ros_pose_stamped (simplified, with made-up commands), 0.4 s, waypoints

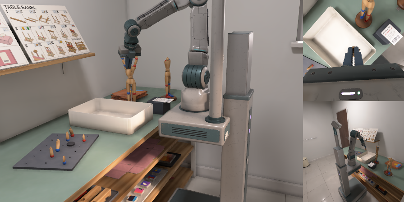R 439 0 316, 32 -29 -90, -67 -75 0, 5. Base. Camera -362 1367 564, 42 -86 -27, -90 -43 -3
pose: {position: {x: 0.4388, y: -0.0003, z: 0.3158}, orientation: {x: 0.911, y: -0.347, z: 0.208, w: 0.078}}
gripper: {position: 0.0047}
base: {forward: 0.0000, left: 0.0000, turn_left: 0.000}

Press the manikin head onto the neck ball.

pose: {position: {x: 0.4138, y: -0.1600, z: 0.3498}, orientation: {x: 0.792, y: -0.569, z: 0.181, w: 0.133}}
gripper: {position: 0.0000}
